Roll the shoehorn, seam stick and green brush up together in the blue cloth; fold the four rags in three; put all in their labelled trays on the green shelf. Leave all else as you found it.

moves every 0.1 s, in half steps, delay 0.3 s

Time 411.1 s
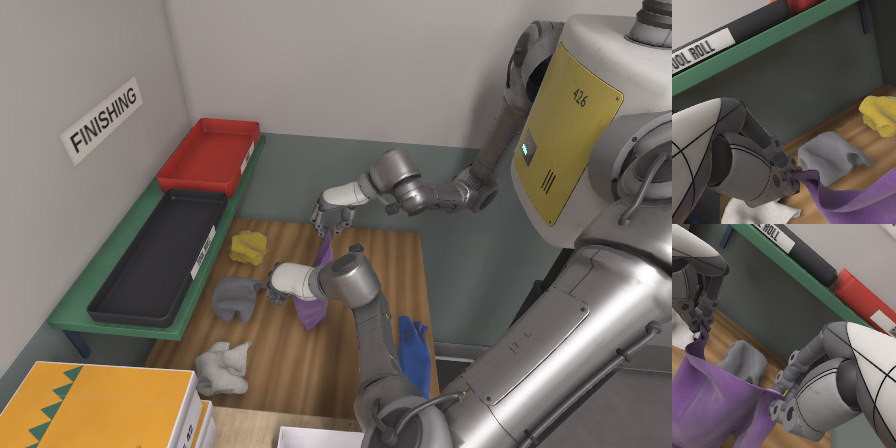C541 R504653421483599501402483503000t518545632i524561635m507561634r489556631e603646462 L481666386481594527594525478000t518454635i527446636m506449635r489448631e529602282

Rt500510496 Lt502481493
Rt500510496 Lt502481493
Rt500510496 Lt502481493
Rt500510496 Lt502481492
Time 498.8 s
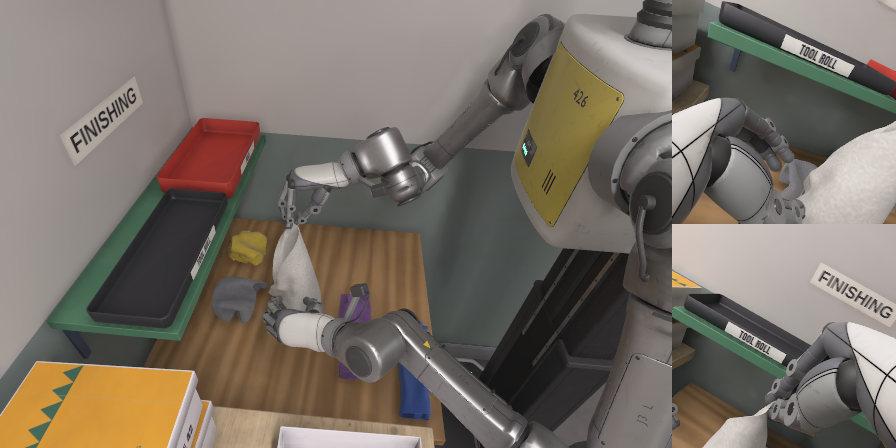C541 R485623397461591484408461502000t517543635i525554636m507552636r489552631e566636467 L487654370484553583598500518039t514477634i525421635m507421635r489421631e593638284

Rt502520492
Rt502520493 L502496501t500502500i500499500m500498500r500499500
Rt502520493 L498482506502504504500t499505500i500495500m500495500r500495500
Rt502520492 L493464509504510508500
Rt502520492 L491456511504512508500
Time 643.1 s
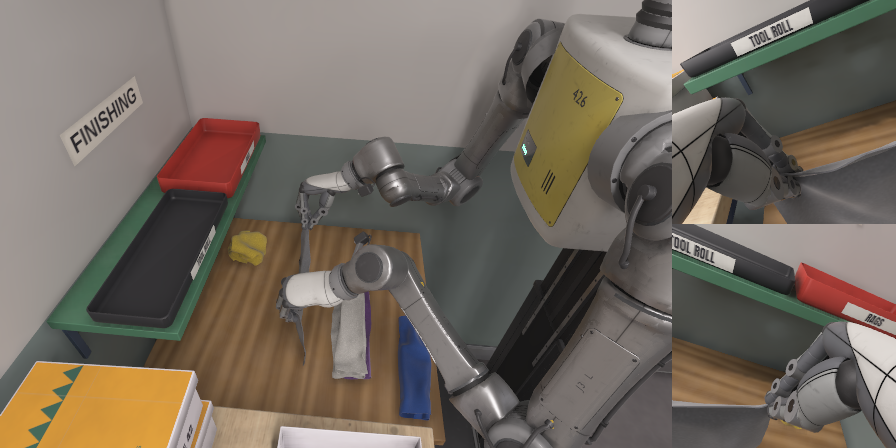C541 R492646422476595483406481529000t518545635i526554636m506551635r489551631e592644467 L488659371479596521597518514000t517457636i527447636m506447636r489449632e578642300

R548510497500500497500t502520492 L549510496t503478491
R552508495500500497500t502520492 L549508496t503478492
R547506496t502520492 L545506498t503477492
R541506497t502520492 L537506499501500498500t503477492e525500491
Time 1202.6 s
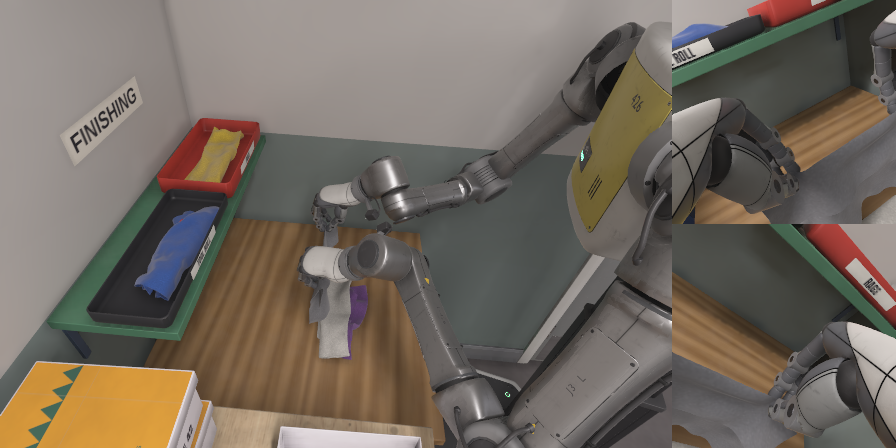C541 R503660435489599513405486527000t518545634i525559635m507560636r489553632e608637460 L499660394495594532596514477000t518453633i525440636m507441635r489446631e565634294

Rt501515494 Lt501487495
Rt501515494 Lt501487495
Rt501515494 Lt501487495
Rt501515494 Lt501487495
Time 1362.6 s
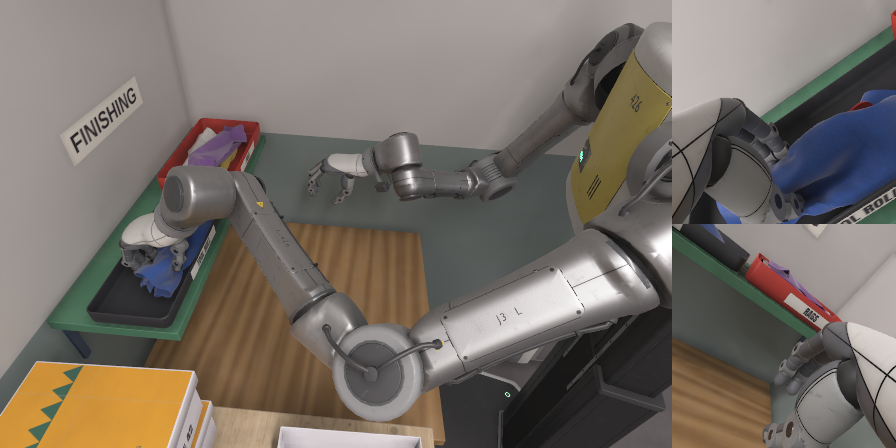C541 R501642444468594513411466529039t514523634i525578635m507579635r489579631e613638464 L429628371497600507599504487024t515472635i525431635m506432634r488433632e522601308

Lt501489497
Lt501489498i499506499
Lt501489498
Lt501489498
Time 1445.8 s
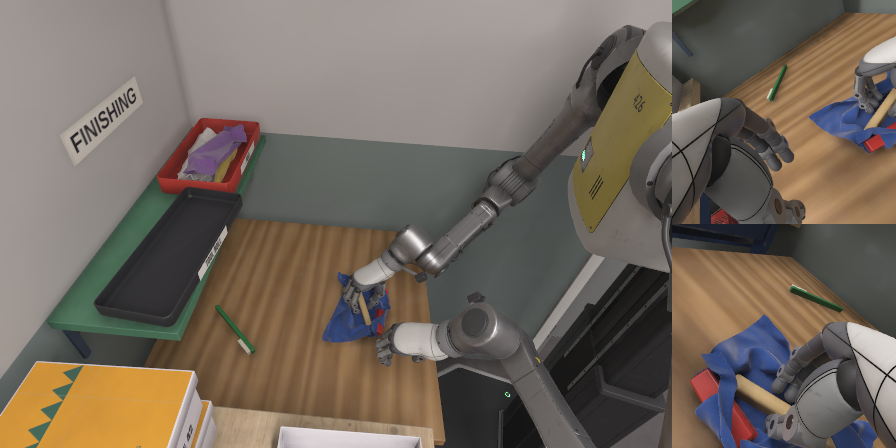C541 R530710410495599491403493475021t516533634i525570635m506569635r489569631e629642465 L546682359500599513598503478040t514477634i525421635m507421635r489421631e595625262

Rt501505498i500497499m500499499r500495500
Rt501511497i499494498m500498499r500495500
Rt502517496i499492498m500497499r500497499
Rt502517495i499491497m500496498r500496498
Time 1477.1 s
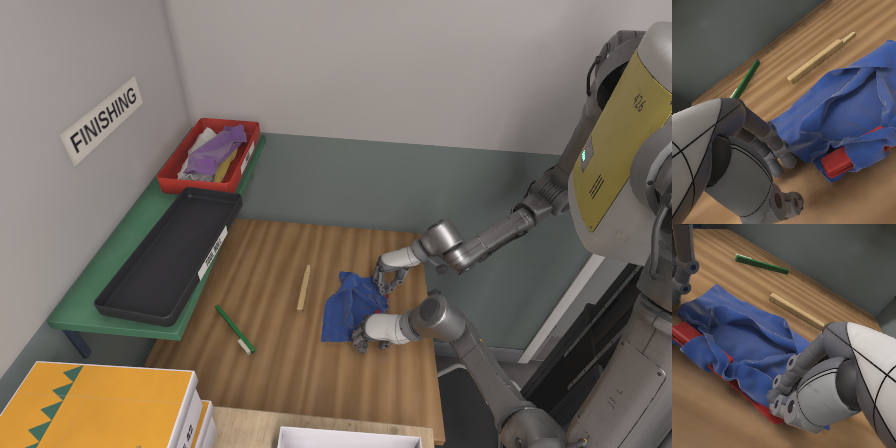C541 R546711425488598487401489509000t518549633i525557636m506552634r489551631e657644458 L534708381495600508597507478025t515470634i525429635m506429635r489429631e589640290

Rt501517493 L504504514
Rt501517493 L504502514
Rt502517492 L504500514
Rt502517492 L505498517e494504513
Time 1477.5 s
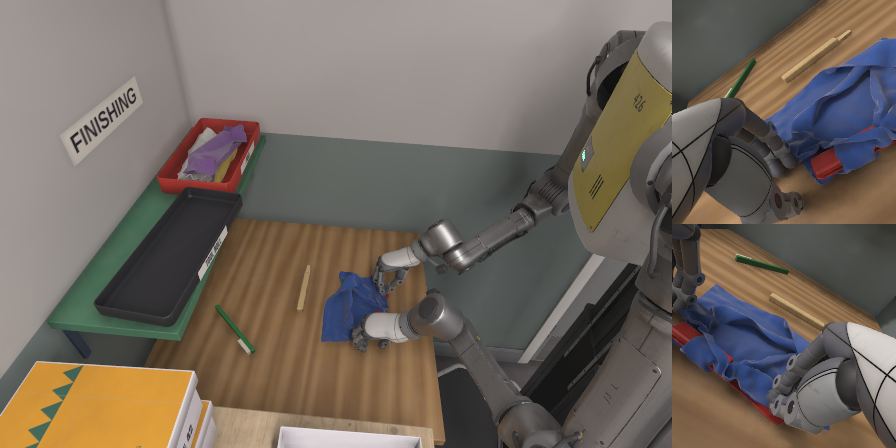C541 R546711425488598487401489509000t518549633i525557636m506552634r489551631e657644458 L535711384495600508597507478025t515470634i525429635m506429635r489429631e589641293

Rt502517492 L506498518e493504515
Rt501517493 L505498519
Rt501517493 L507498521
Rt501517493 L507500523
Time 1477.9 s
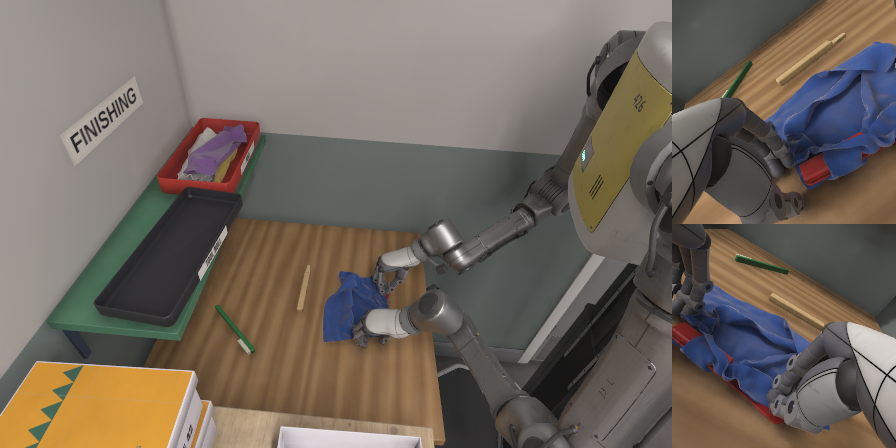C541 R546711425488598487401489509000t518549633i525557636m506552634r489551631e657644458 L535711387495600508597507478025t515470634i524429635m506429635r489429631e589642295

Rt502517492 L507500523
Rt502517492 L504498514
Rt502517492 Li500501500
Rt501517493
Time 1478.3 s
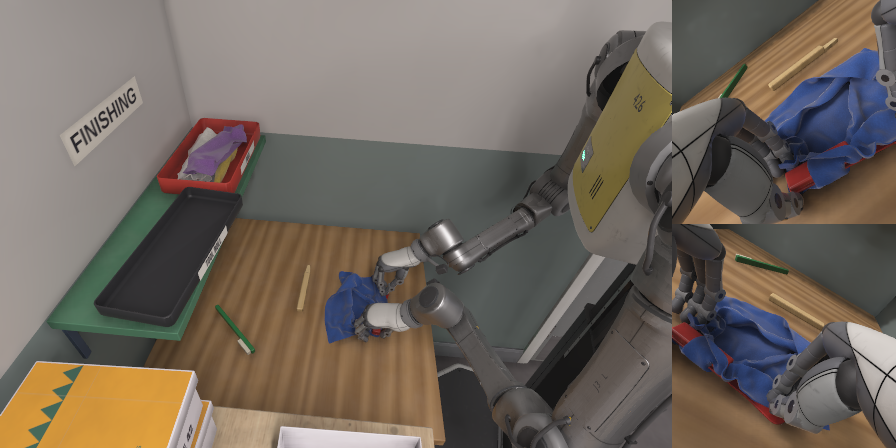C541 R546711425488598487401489509000t518549633i525557636m506552634r489551631e657644458 L536711391495600508597507478025t515470634i524428635m506429635r489429631e589643299

Rt501517493
Rt501517493 Li501501501
Rt502517492
Rt502517492 L501500498
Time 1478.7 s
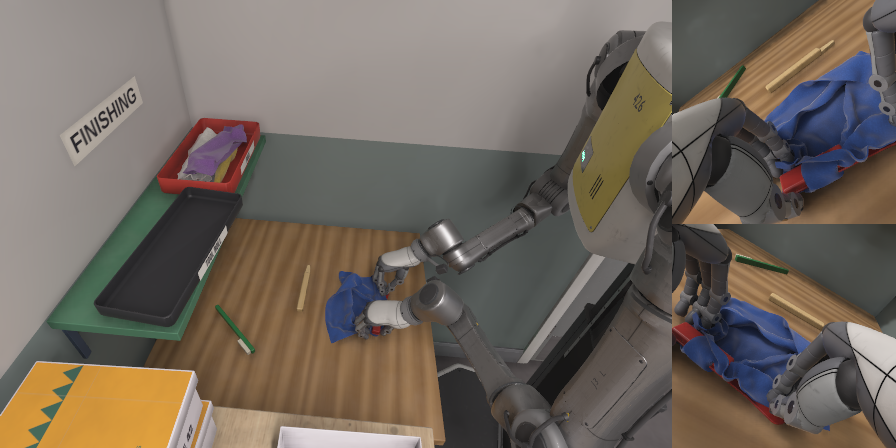C541 R546711425488598487401489509000t518549633i525557636m506552634r489551631e657644458 L537711393495600508597507478025t515470634i524429635m506429635r489429631e589644301

Rt502517492
Rt501517493 Li500500499
Rt501517493
Rt501517493
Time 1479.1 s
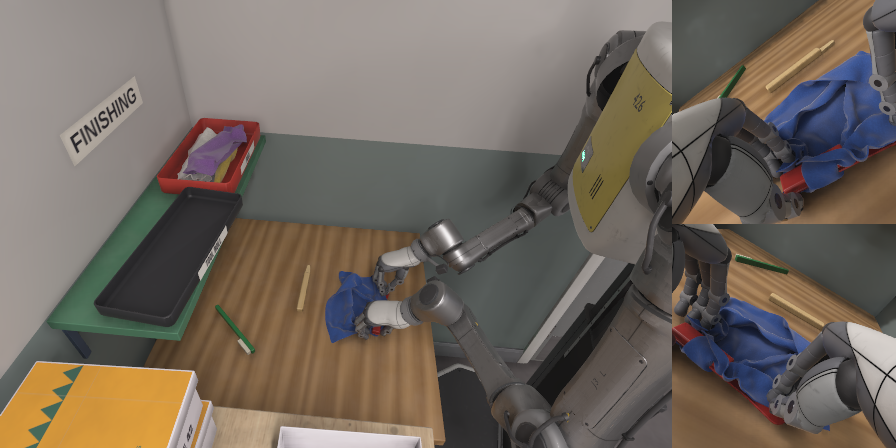C541 R546711425488598487401489509000t518549633i525557636m506552634r489551631e657644458 L537711393495600508597507478025t515470634i525429636m506429635r489429631e589644301

Rt502517492
Rt502517492 L501498498i499501500
Rt501517492
Rt501517493 Lt501497500i500503500m500504500r500504500
Rt501517493 Lt501495500i500505500m500505500r500505500
Rt501517493 Lt500498500i500505500m500505500r500505500
Rt501517492 Lt500501500i500506500m500505500r500505500
Rt501517492 Li500507500m500506500r500505500
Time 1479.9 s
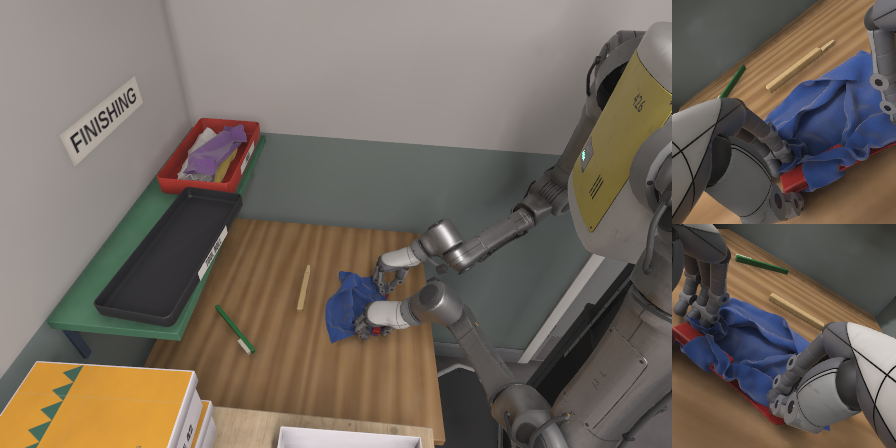C541 R546711425488598487401489509000t518549633i525557636m506552634r489551631e657644458 L537711393495600508597507478025t515470634i525429635m506429635r489429631e589644301

Rt501517492 Li500508500m500506500r500505500
Rt501517493 Li500509499m500506500r500505500
Rt501517493 Li499510498m500507499r500505500
Rt501517493 Li499505498m500507499r500506500
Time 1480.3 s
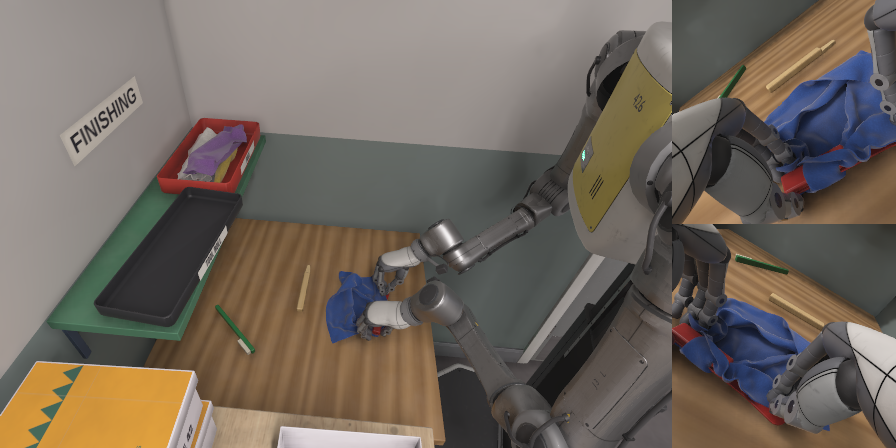C541 R546711425488598487401489509000t518549633i525557636m506552634r489551631e657644458 L537711393495600508597507478020t515471635i525434636m506436636r489436632e589644300

Rt502517492 Lt502484497i498510497m500504498r500507500
Rt502517492 Lt503473493i497515494m500506496
Rt501517492 Lt504464488i496520492m499509494
Rt501517493 Lt504466488
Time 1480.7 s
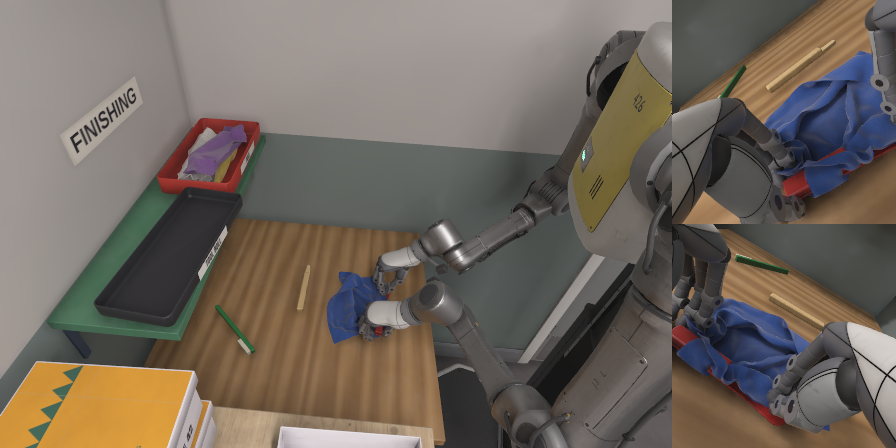C541 R546711425488598487401489509000t518549633i525557636m506552634r489551631e657644458 L537711393495600508597507478018t514475635i526438637m506441636r489442632e589644301

R500498500t501517493 Lt501484494i498512495m500504498r500501500
Rt501517492i497486494 Lt499495499i500507498m500500501
Rt501517492 Lt499495499m500501501
Rt501517492 Lt500493498i498509497m500502500
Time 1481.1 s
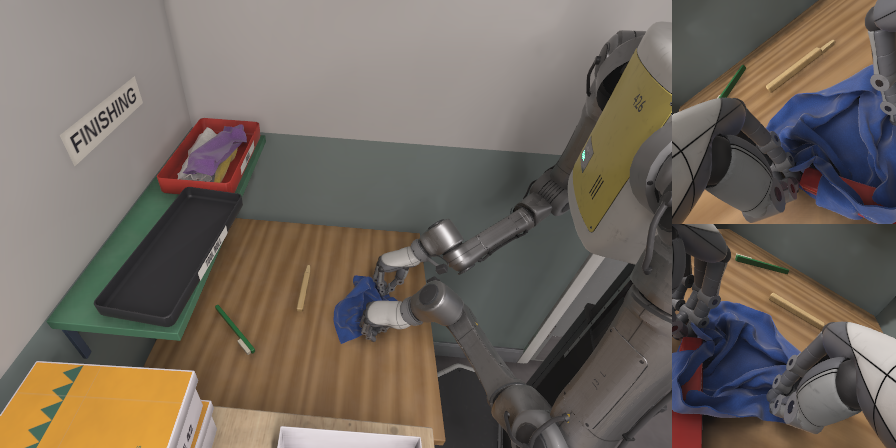C541 R546711425488598487401489509000t518549633i525557636m506552634r489551631e657644459 L537711393495600508597507478000t518456631i523447634m506448632r489448632e589644301

Rt501517493 Lt500491497i498509497m500503500
Rt501517493 Lt500490496i498510496m500503499
Rt501517493 Lt500489496m500503499
Rt501517492 Lt501488496i497510496m500503499
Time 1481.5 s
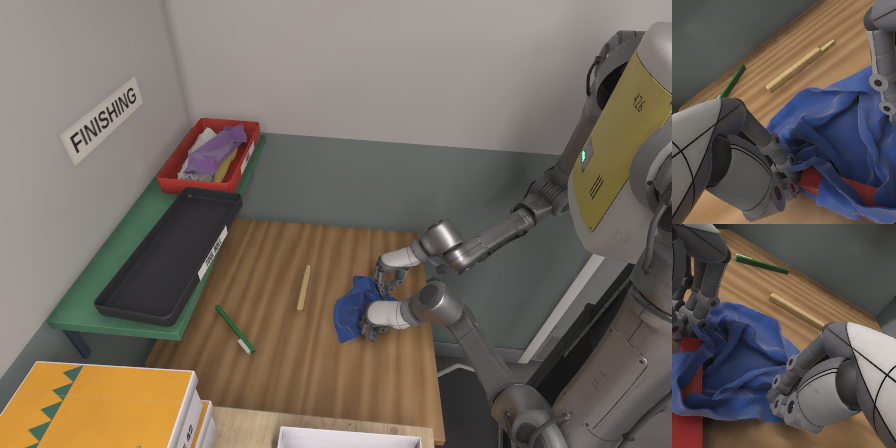C541 R546711425488598487401489509000t518549633i525557636m506552634r489551631e657644458 L537711393495600508597507478000t518456632i525447635m506448633r489449632e589644300

Rt501517492 Lt501488496
Rt501517492 Lt501486495i496511495m500504498
Rt501517493 Lt501485495m500505498
Rt501517493 Lt501484494
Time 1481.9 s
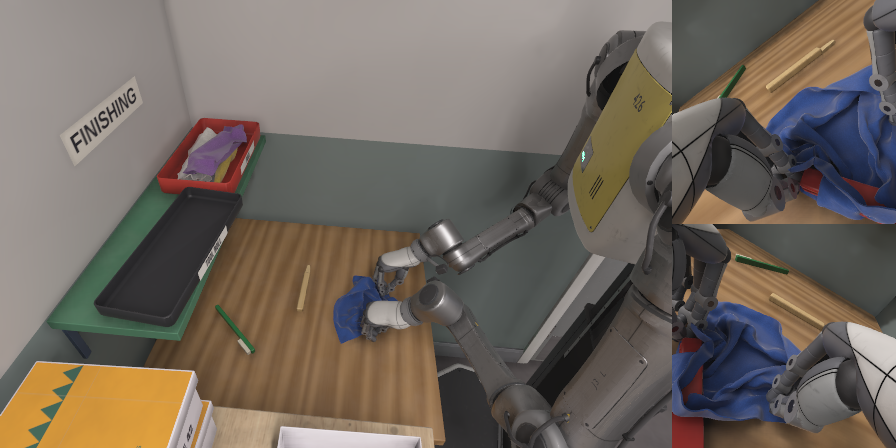C541 R546711425488598487401489509000t518549633i525557636m506552634r489551631e657644458 L537711393495600508597507478000t518456632i526449635m506449634r489449632e589644300

Rt501517493 Lt501484494m499505498
Rt501517492 Lt501484494
Rt501517492 Lt501484494
Rt501517492 Lt501484494
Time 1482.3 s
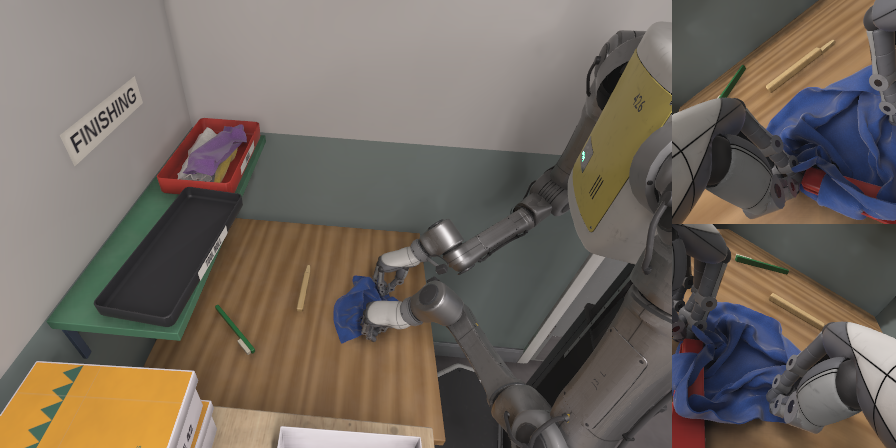C541 R546711425488598487401489509000t518549633i525557636m506552634r489551631e657644458 L537711393495600508597507478000t518456632i528450634m507450634r489449632e589644300

Rt501517492 Lt501484493
Rt501517493 Lt501484493
Rt501517493 Lt501484493
Rt501517493 L500496497t501484493i493511495m499505497
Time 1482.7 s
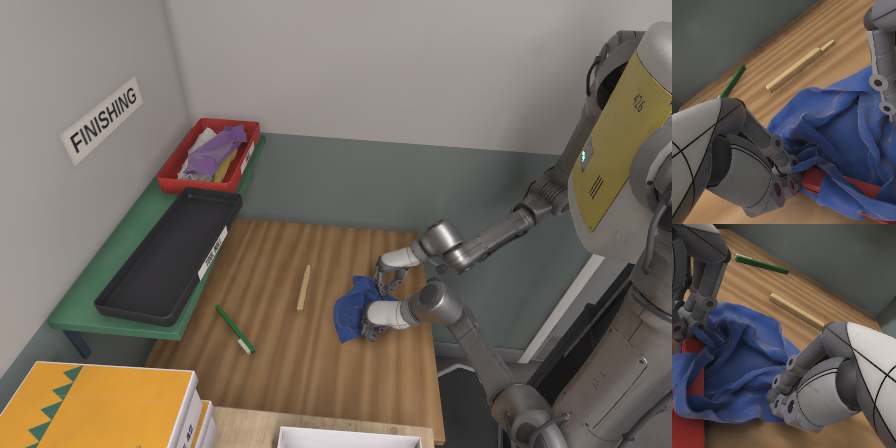C541 R546711425488598487401489509000t518549633i525557636m506552634r489551631e657644458 L537711393495600508597507478000t518455633i528450634m506450635r489449632e589644300

Rt501517492 L499492492t501483493
Rt501517492 L497490488t501483493i494513494m500506497
Rt501517492 L497490485t501482493i497517493
Rt501517492 L495492483t502479491i500519492m500506497
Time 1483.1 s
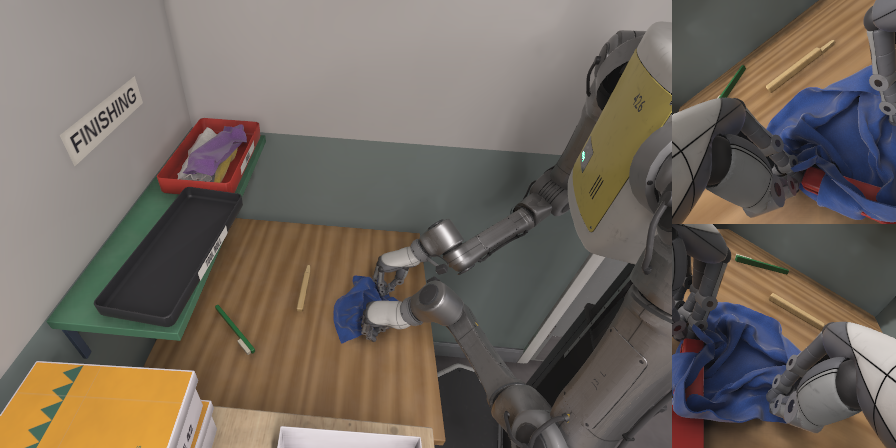C541 R546711425488598487401489509000t518549633i525557636m506552634r489551631e657644458 L537711393495600508597507478000t518454632i527448635m506450634r489449632e589644300

Rt501517493 L494492482t502477489i499519491
Rt501517493 L494492482502502501500t502477489i495517492
Rt501517493 L497496485t502478490i496513493m500502497r500496500e489494481
Rt501517492 Lt502479490e490496490
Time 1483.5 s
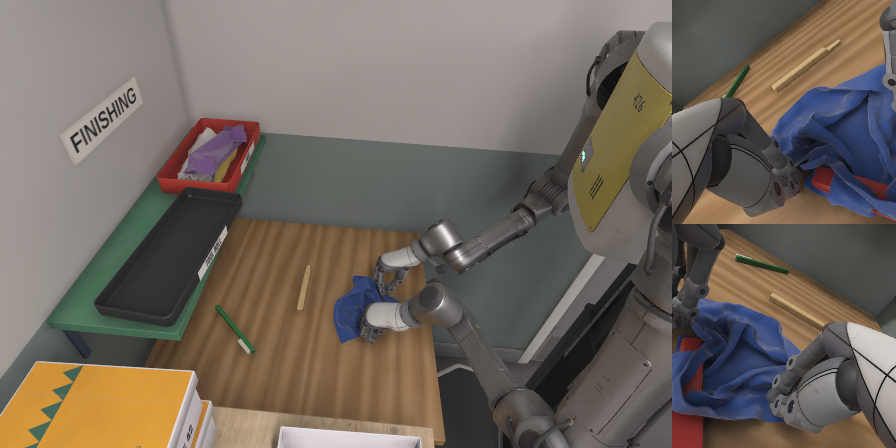C541 R546711425488598487401489509000t518549633i525557636m506552634r489551631e657644458 L536709390495600508597507478000t518455633i525448635m507452634r489449632e589643298

Rt501517492 Lt502481492i496513494m499501498
Rt501517492 L502498501t502491496i500509496m499500499
Rt501517492 Lt500500499i502505498m499498501
Rt501517493 Lt499505500i502502499m500497501
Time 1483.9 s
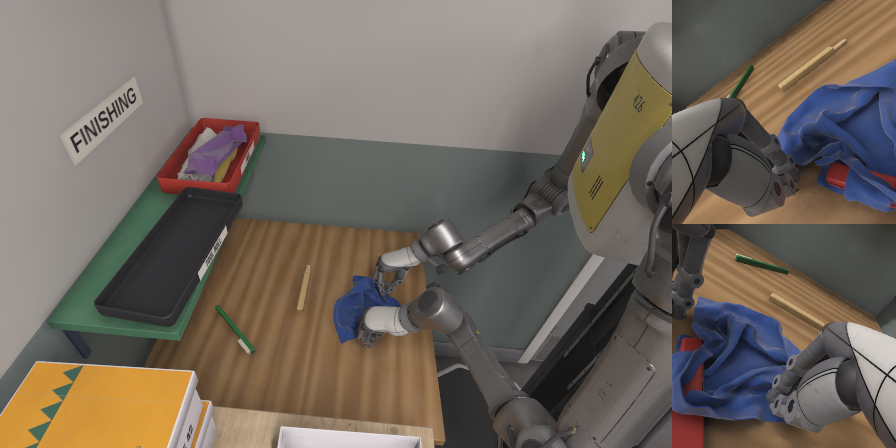C541 R546711425488598487401489509000t518549633i525557636m506552634r489551631e657644458 L535709387494599509597507477000t518453632i523445636m507450634r489446632e588642294

R503492500t501517493 L501492498t499506501i501500500m500496502r500499500
R502480501t501517493 L501480498501504498500t498510501i501492501m501490501r500492500
R503472502t501517492 L498470499500506497500t498514501i502484501m501485500r500485500
R502470501t501517492 L497468500500506497500t498514501i500482500m500485500r500489500
